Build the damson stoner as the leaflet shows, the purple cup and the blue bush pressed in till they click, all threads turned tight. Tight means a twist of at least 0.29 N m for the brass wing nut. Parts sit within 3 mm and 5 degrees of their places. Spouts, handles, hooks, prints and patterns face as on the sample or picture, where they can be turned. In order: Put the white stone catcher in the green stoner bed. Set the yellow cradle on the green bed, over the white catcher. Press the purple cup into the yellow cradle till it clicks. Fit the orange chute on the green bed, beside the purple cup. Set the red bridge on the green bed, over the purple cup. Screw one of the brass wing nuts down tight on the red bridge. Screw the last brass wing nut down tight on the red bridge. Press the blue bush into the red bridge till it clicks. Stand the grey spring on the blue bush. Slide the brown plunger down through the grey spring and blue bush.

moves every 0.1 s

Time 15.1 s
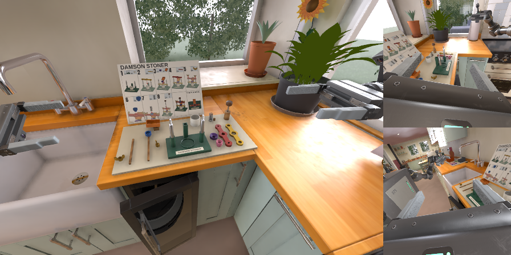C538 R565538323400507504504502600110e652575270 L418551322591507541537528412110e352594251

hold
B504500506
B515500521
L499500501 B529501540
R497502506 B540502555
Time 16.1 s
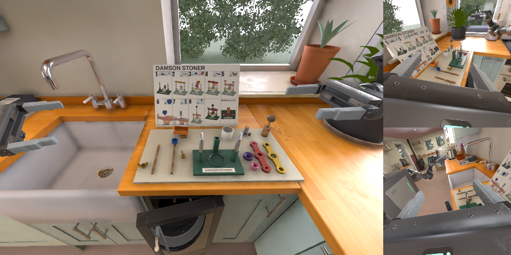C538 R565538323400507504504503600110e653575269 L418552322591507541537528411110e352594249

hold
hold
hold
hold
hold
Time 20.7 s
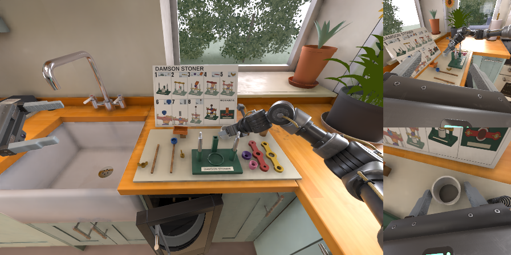C538 R546617391465572560586500551073e616581311 L418552322591507541537528412110e352594251

R500500500
R499499500500500500480
hold
R500500500
hold
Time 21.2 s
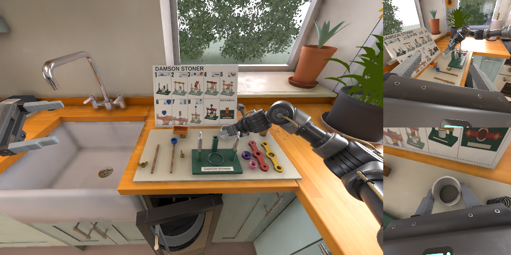C538 R546617391465572560586500551056e616581311 L418552322591507541537528412110e352594251

hold
hold
R500495500
R500487499
R499473498500502501500
R499461495500504501500
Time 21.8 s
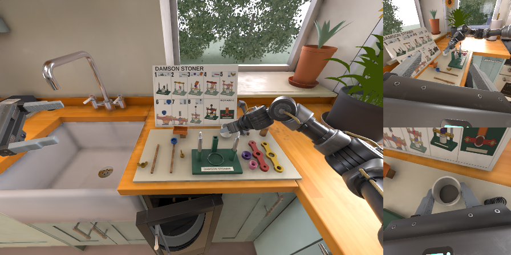C538 R546611390465572560587500550056e616578311 L418552322591507541537528412110e352594251

R496449488500506500500e500460509
R494444481500506499500e502442508
R491444473500507499500e502432505 Le500500501
R490447466499507500500e500430501
R488454460499507500500e498432497
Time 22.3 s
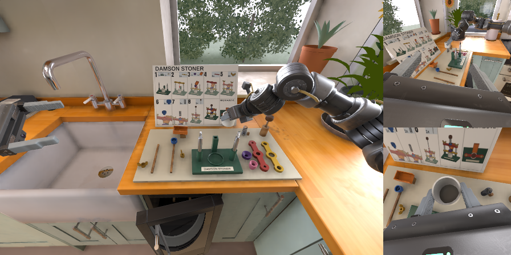C538 R542586379472572564592500540056e617553314 L418551322591507541537528412110e352594251

R485459455499506500500e492429494
R482469449499506500500e486427491
R479478445499507500500e478428490
R478497445499507500500e468435492
R477515449499507499500e456443496
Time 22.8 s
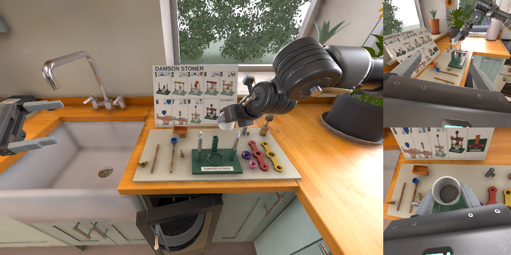C538 R533576356479572567595500530056e609521311 L418551322591507541537528412110e352595251

R480536461499507499500e447457502
R484550475499507500500e440473508
R490558489499507500500e442490513
R494556498500506500500e450508518
R497549503500505500500e464522519
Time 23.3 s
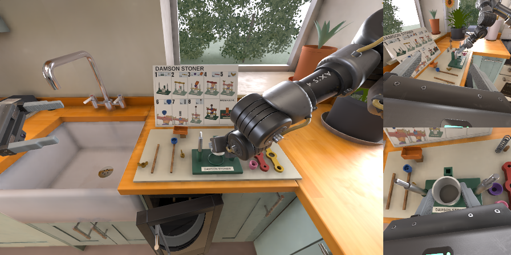C538 R528599347487572568598500519056e584510315 L418551322591507541537528412110e352594251

R498539505500504500500e477527518
R500526505500503500500e487521512
R500517503500502500500
hold
R500502500
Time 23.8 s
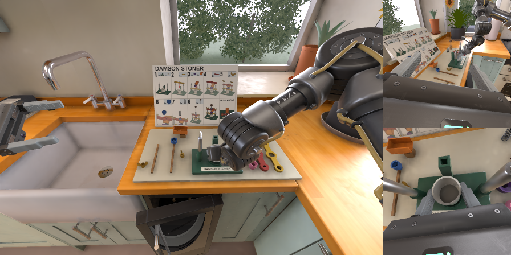C538 R527609349489572569599500516056e576519320 L418551322591507541537528412110e352594251

hold
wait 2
R500501499
R500503498
R501505498
R501505499
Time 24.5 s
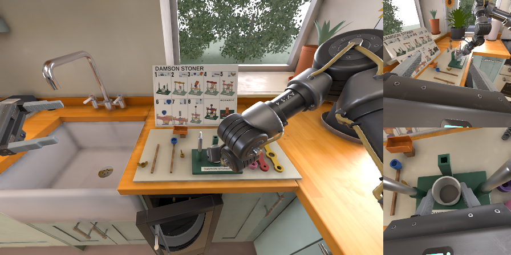C538 R527610348489572569599500516056e576520321 L418551322591507541537528412110e352594251

R501505500
R500504500
R500504500
R500504500
R500504500
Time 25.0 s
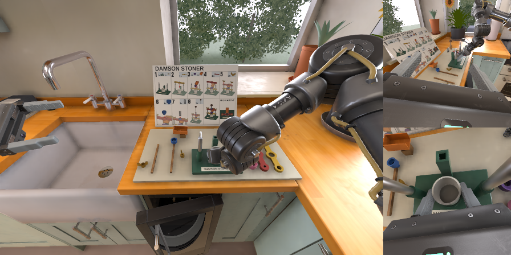C538 R527613348489572569599500516056e576522321 L418551322591507541537528412110e352594251

hold
hold
hold
R500500500500500500500
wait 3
R500500500500500500510
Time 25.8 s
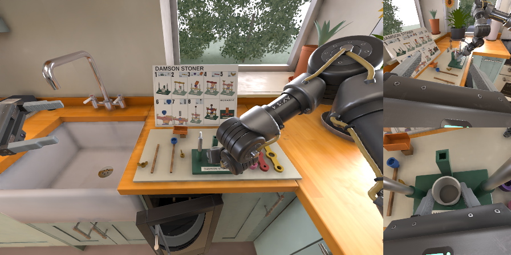C538 R527613349489572569599500516056e575522322 L418551322591507541537528412110e352594251

R501501500500500500509
R501502499
hold
hold
R500499500
R500497500
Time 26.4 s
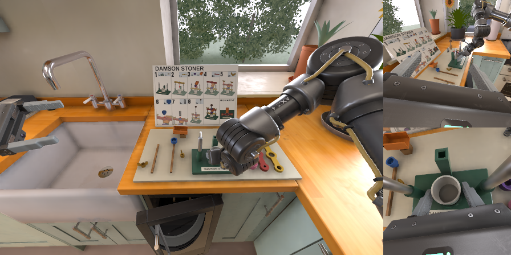C538 R527613348489572569599500516065e575522322 L418551322591507541537528412110e352594251

R500493500
R501489496499500500500
R504489486497501500500e495479491
R511490475496502500500e490469487
R525491467494503499500e502468485
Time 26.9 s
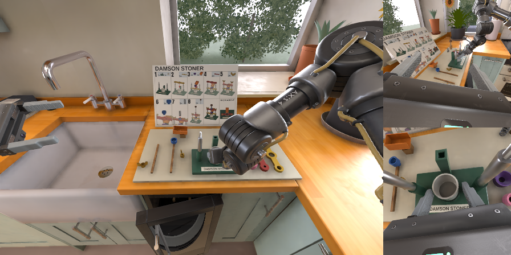C538 R529609344490574567599500515065e574515318 L418551322591507541537528412110e352594251

R540490469492503499474e529475482
R553492483491504499500
R561496498491504499500
R564500512490504499500
R562502520490503499500
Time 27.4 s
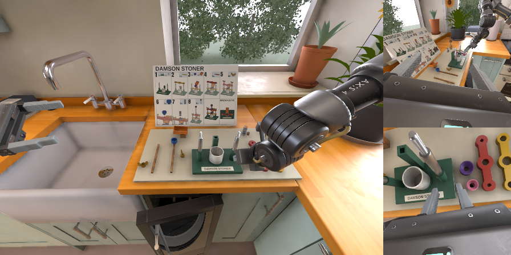C538 R552606338495582557600500509039e602512309 L418551322591507541537528412110e352594251

R557503526491503499500e576524466
R554504528491504499500
R551506531491504499500
R549508533491504500500
R547511534492503500500
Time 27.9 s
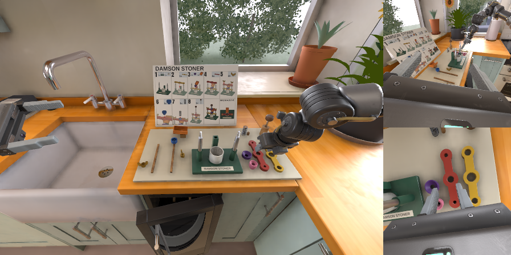C538 R578609351498590544600500503039e629523297 L418551322591507541537528412110e352594252

R542513531493503500500e512521498
R532514526494502499500e505519504
R522514520495502499500
R512512513
R505509508499501500500
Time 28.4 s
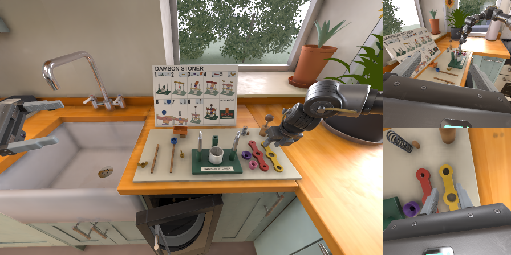C538 R592615363500594535600500500039e632530297 L418551322591507541537528412110e352594251

R502504503
hold
R500500499500500500500
hold
R499500500
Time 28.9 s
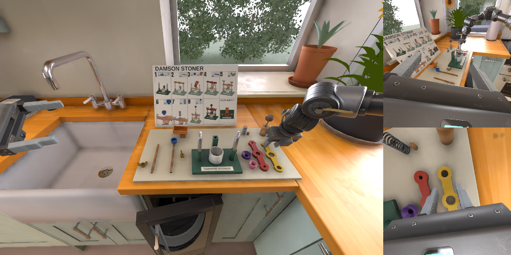C538 R592616364500594534600500499039e632531298 L418551322591507541537528412110e352594251

hold
R500501501
R501506502
R501511503
R501515505500500499500
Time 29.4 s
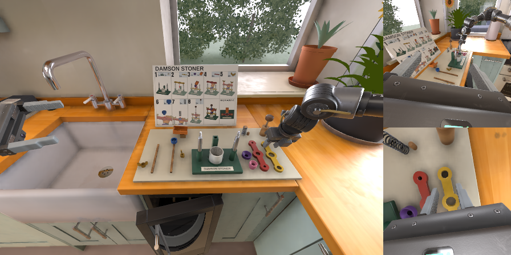C538 R592618364500594534600500499039e631532299 L418551322591507541537528412110e352594251

R500516506
R500512505
R500507502
hold
hold
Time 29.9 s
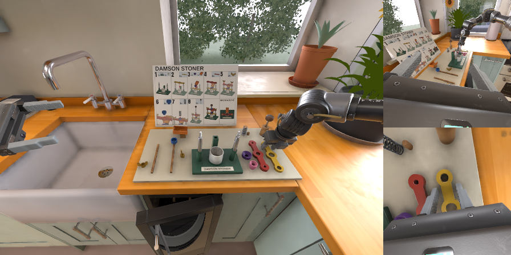C538 R592623366501594534600499499039e630535300 L418551322591507541537528412110e352594251

R500500500500500500471
hold
hold
hold
hold
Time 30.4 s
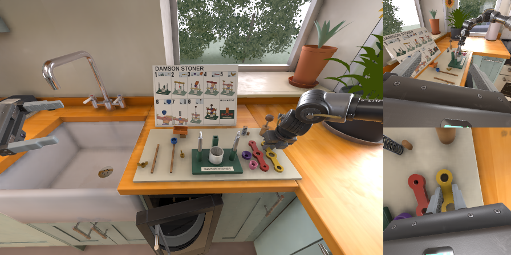C538 R592623366501594534600499499023e630535301 L418551322591507541537528412110e352594251

hold
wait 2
R500495500
R500488500500499500500
R498478500500494500500
R496469499500488500500
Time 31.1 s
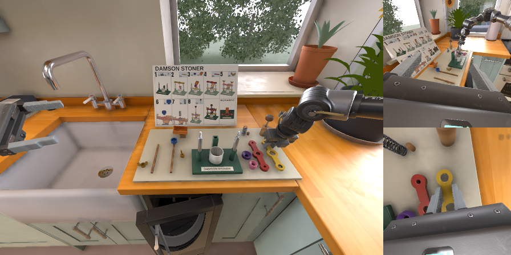C538 R592619366500594534600499501022e630533300 L418551322591507541537528412110e352594251

R490458498500482500500e503477488
R484451496499477500500e500473488
R475448494499474500500e496472491
R468449492500473500500e492473494
R460453491500472500500e488473497
